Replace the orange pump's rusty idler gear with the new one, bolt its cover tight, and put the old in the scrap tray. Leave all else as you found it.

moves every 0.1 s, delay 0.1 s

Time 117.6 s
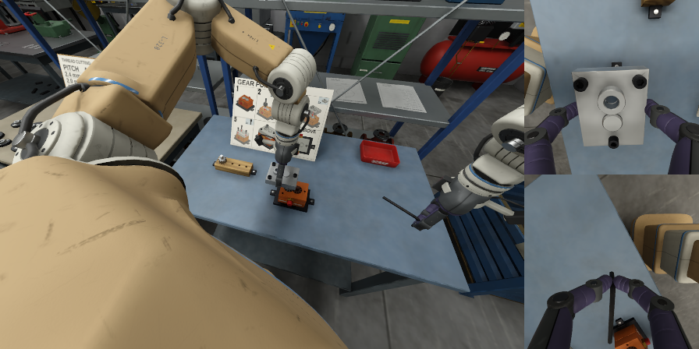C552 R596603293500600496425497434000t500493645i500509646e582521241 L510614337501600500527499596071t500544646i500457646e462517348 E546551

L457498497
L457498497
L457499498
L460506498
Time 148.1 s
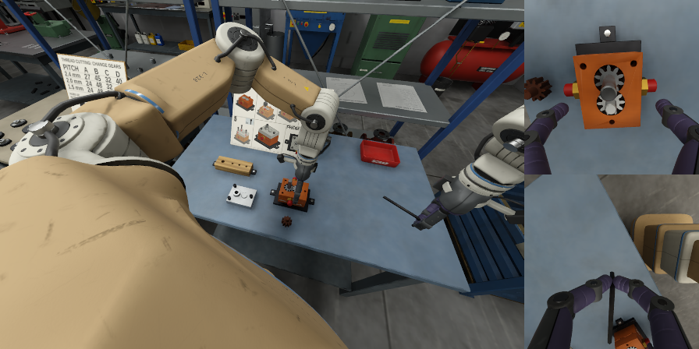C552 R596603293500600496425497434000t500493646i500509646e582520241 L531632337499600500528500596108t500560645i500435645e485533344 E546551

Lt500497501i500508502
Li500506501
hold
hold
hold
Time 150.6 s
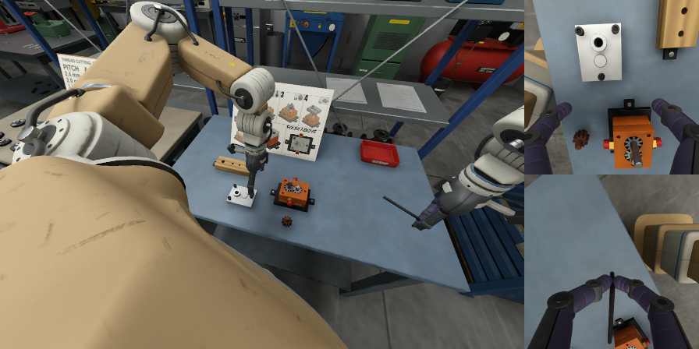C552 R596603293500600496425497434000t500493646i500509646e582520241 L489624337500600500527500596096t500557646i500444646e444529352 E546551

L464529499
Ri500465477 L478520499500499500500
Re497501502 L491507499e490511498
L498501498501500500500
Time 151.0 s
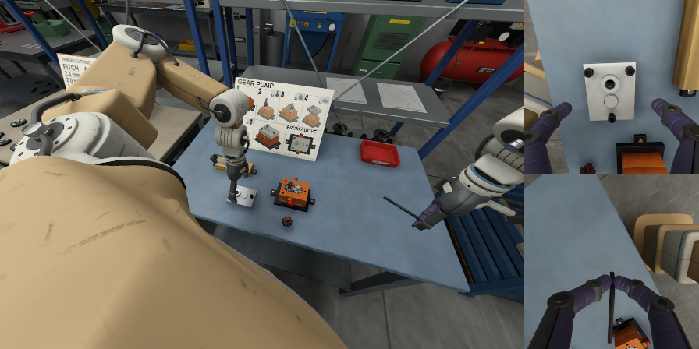C552 R597603293500600496425497434000t500493645i500509646e583520241 L478633337500600499527501596096t500557646i500444646e435536350 E546551

hold
hold
hold
L500504499
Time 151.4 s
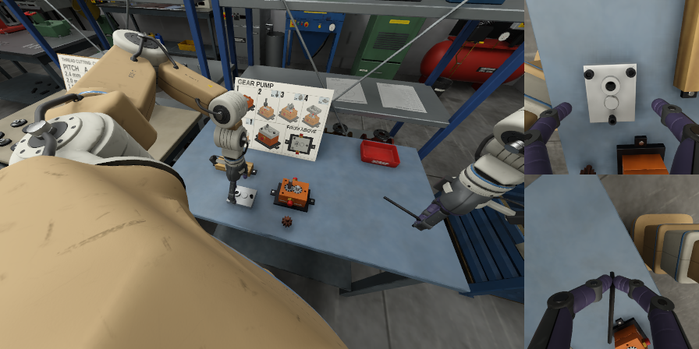C552 R596603293500600496425497434000t500493645i500509646e582520241 L478634337500600500527500596096t500557646i500444646e435537350 E546551

L500511498
L501517498
L501520498
L500518498
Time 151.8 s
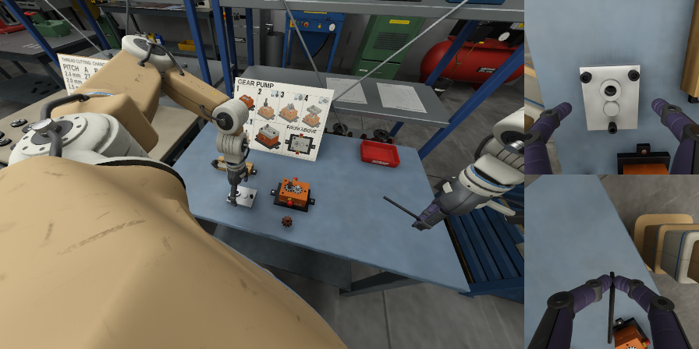C552 R596603293500600496425497434000t500493645i500509646e582520241 L478641337499600500527500596096t500557646i500444646e437541351 E546551

L499512498
L500507498
L500504498
hold
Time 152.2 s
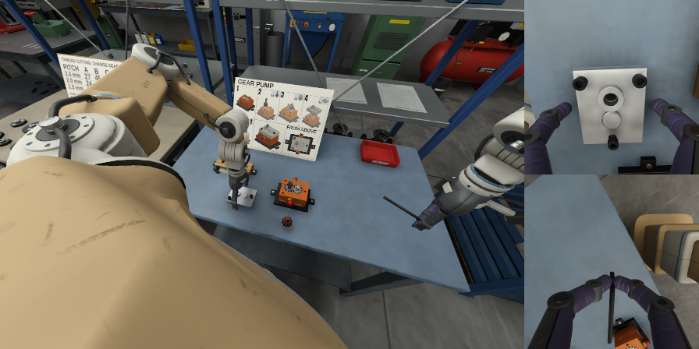C552 R596603293500600496425497434000t500493645i500509646e582520241 L478646337499600500527500596096t500557646i500444646e438543351 E546551

hold
hold
Lt500498500i500506500
hold
Lt500498500i500506500
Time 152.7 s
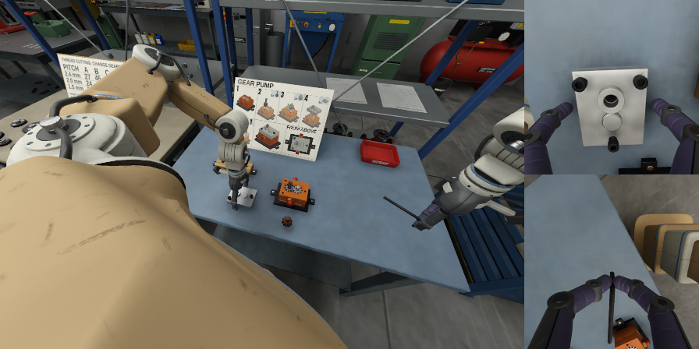C552 R596603293500600496425497434000t500493645i500509646e582520241 L478646337500600500527500596091t500555646i500448646e438543351 E546551

Lt500497500i500506500
Lt500497500i500506500
Lt500496500i500506500
Lt500496500i500506500
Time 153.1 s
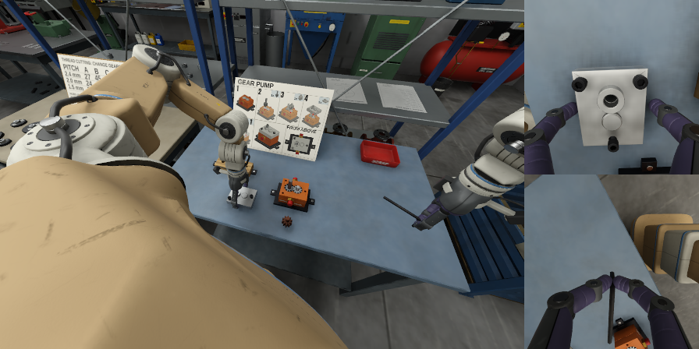C552 R596603293500600496425497434000t500493645i500509646e582520241 L478646337500600500527500596082t500552646i500454646e438543351 E546551

Lt500496500i500501500
Lt500496500
Lt500496500
hold
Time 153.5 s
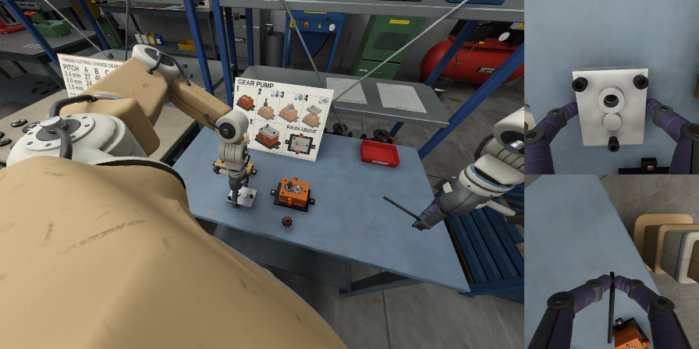C552 R596603293500600496425497434000t500493645i500509646e582520241 L478646337500600500527500596076t500547646i500454646e438543351 E546551

Lt500497500
Lt500496500i500510500
Lt500482498i500530495
Lt500470494i500547487
Lt500466492i500550484
Lt500463491i500551482
Lt500464491
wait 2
L500488498
L502476498
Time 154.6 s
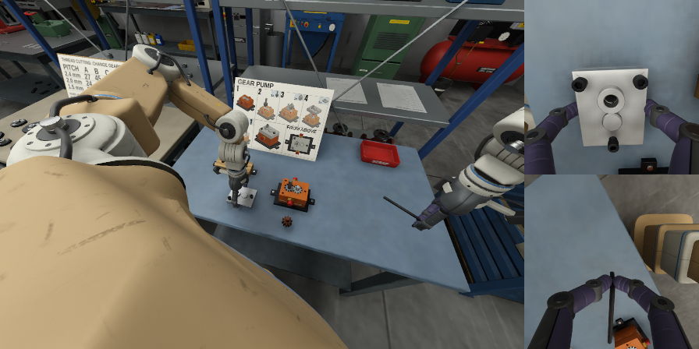C552 R596603292500600496425497434000t500493645i500509646e582520241 L478646337499600500527500596071t500544646i500457646e437542351 E546551

L507468498
L514461499
L519459498
L521461498
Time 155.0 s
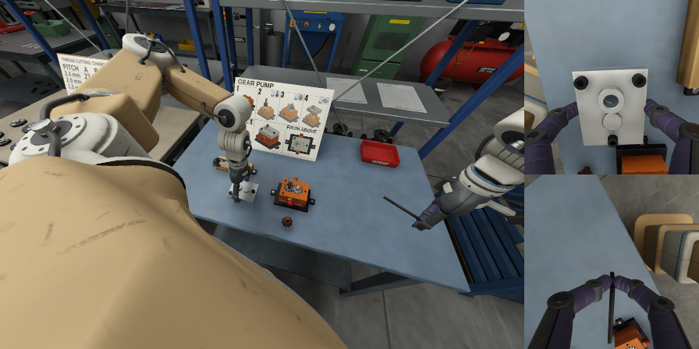C552 R597603292500600496425497434000t500493645i500509646e583520241 L484629337500600500527500596071t500544646i500457646e440535351 E546551

L522463499
L524466499e522475499
L529473498e529476498
L536481498e534483498
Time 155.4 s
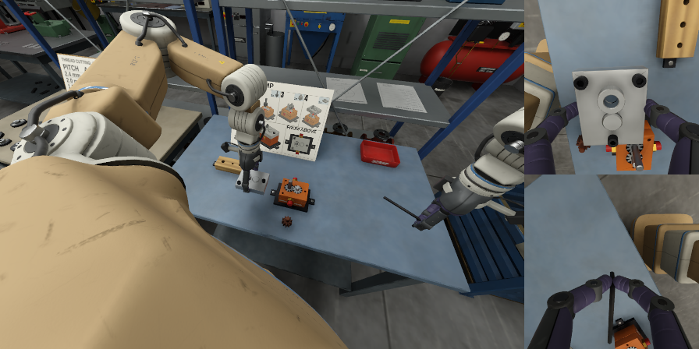C552 R596603292500600496425497434000t500493645i500509646e582520241 L493617337500600500527500596071t500544646i500457646e449525351 E546551

L539490499e538493497
L541495499e539498496
L541497498500500499500e537497494
L540497498
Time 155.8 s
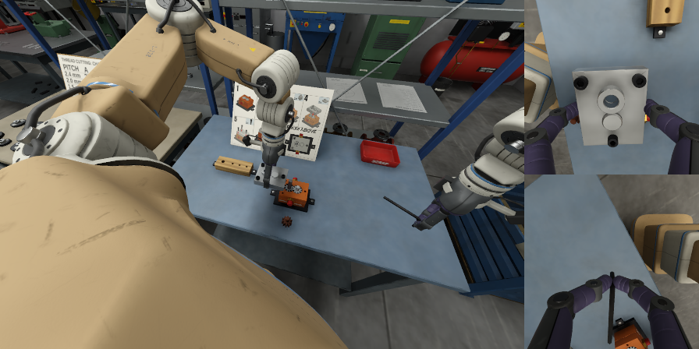C552 R596603292500600496425497434000t500493645i500509646e582520241 L512614337499600500527500596071t500544646i500457646e466523349 E546551

L539498499
L537500499
L523502498
L508504498
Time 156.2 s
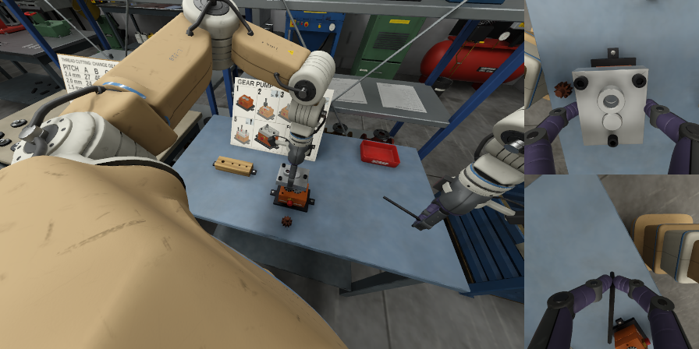C552 R596603292500600496425497434000t500493645i500509646e582520241 L526615337499600500527501596071t500544646i500457646e479524345 E546551

L500505499
L499503499
L499500499
L500498498
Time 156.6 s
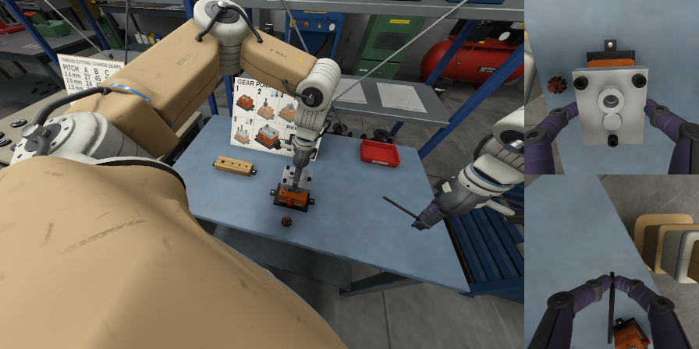C552 R596603293500600496425497434000t500493645i500509646e582520241 L527618337500600500527500596071t500544646i500457646e479525345 E546551

hold
hold
hold
hold
L499499499499500499500
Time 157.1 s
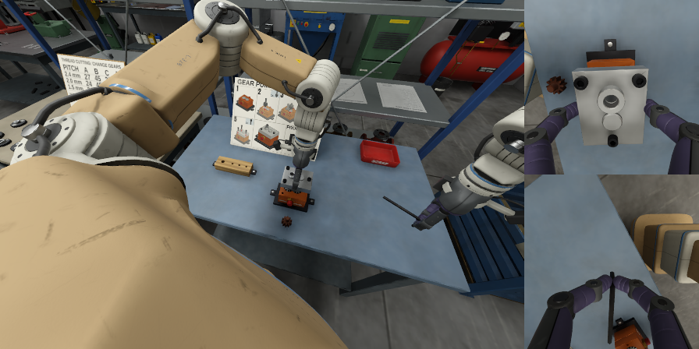C552 R596603293500600496425497434000t500493645i500509646e582520241 L527618337500600500527500596071t500544646i500457646e479525346 E546551

L499500499499500498500
L499500499
L499500499
L500502498
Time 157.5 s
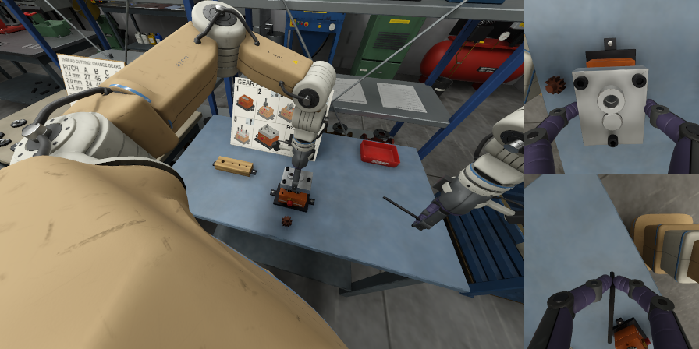C552 R596603292500600496425497434000t500493645i500509646e582520241 L527620338502600499527500596071t500544646i500457646e478527346 E546551

L500502498
L500502498
L500503498
L499503498
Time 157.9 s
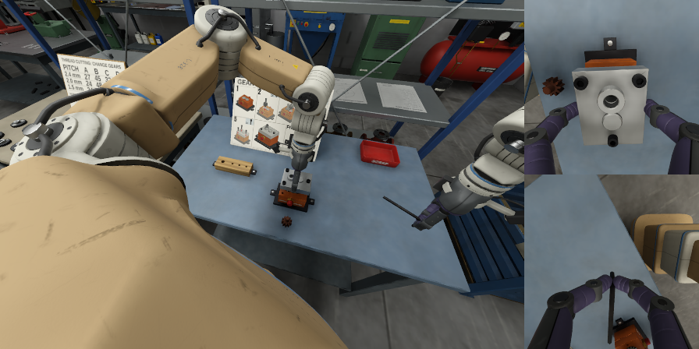C552 R596603292500600496425497434000t500493645i500509646e582520241 L527622337502600499527501596071t500544646i500457646e478528346 E546551

L499502499
L500502499
L500503498
L499502498
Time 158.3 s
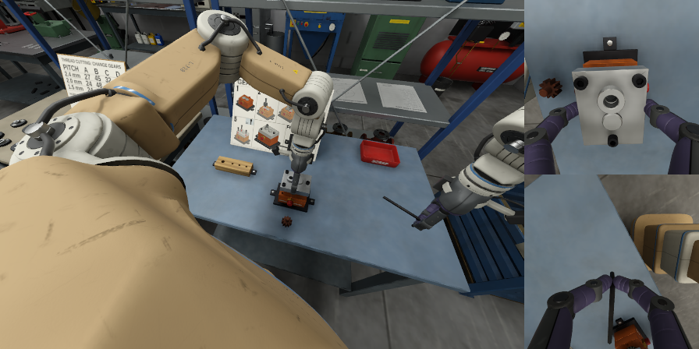C552 R596603292500600496425497434000t500493645i500509646e582520241 L527625337502600499527500596071t500544646i500457646e479530346 E546551

L499501499
L500501498
L500501498
L500502498
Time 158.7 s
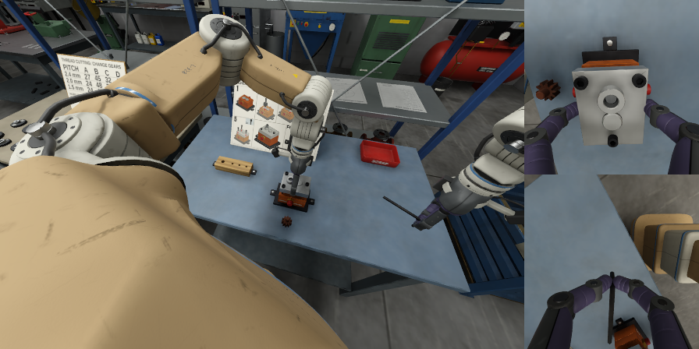C552 R596603293500600496425497434000t500493645i500509646e582520241 L527626338502600499527500596071t500544646i500457646e479531346 E546551

L500502498
L500502498
L500501499
L499501499
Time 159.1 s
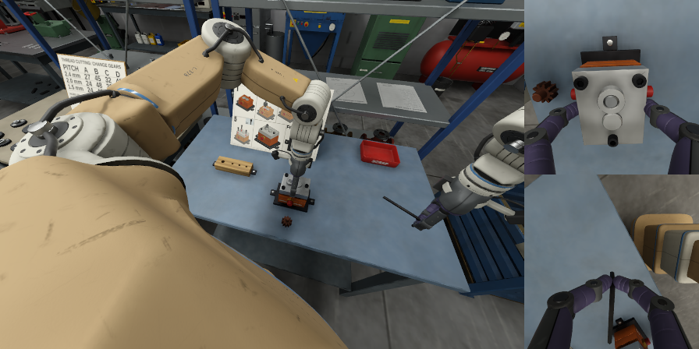C552 R596603292500600496425497434000t500493645i500509646e582520241 L527629337502600499527501596071t500544646i500457646e479532346 E546551

L499501498
L500501498
L500501498
hold
